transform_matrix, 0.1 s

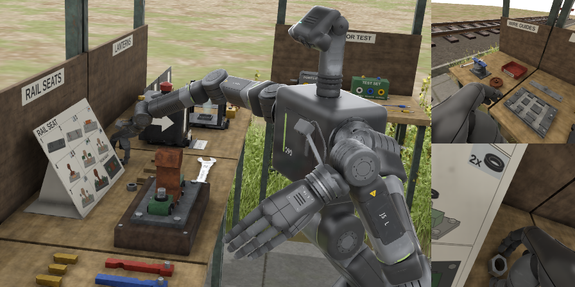R 341 -804 24, 0 0 -100, 47 -88 0, 43, tips 15 17 124, 24 76 125, 6 76 125, -10 40 66, -21 39 59. L 417 401 321, 32 -55 -77, -87 -50 0, 96, tips 15 12 123, 21 -106 124, 4 -106 125, -13 -107 122, -28 -104 102. Base. Camera 876 1247 794, -39 -87 -31, -92 39 6
right matrix: 0.881 0.473 -0.002 0.341 0.473 -0.881 0.004 -0.804 0.000 -0.005 -1.000 0.024; gripper: 0.043; thumb: 0.015 0.017 0.124; index: 0.024 0.076 0.125; middle: 0.006 0.076 0.125; ring: -0.010 0.040 0.066; little: -0.021 0.039 0.059
left matrix: 0.385 -0.866 0.320 0.417 -0.665 -0.500 -0.555 0.401 0.640 0.001 -0.768 0.321; gripper: 0.096; thumb: 0.015 0.012 0.123; index: 0.021 -0.106 0.124; middle: 0.004 -0.106 0.125; ring: -0.013 -0.107 0.122; little: -0.028 -0.104 0.102
base: 0.000 0.000 0.000

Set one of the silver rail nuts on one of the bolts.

right matrix: 0.882 0.472 0.000 0.342 0.472 -0.882 0.003 -0.804 0.001 -0.003 -1.000 0.019; gripper: 0.035; thumb: 0.015 0.023 0.124; index: 0.024 0.071 0.125; middle: 0.006 0.071 0.125
left matrix: 0.385 -0.866 0.319 0.417 -0.664 -0.500 -0.555 0.401 0.640 0.002 -0.768 0.321
